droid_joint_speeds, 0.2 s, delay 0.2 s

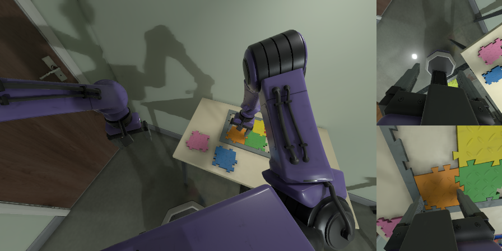R joints 131 -1 -31 110 55 -39 -9, 427 -425 40, 0 0 -100, -66 -75 0, 85. L joints 163 3 29 115 4 -62 51, 415 89 226, 0 0 -100, 0 -100 0, 94. Torso joints 710. Base. Camera 122 -25 638, 58 -19 -79, -31 -95 0

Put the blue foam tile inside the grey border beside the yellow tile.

[0.32, -0.26, 0.37, 0.58, 0.13, 0.35, -0.18, 0.10, 0.01, 0.00, 0.00, 0.00, 0.00, -0.01, 0.00, 0.00, -0.003, 0.000, 0.000, 0.00]
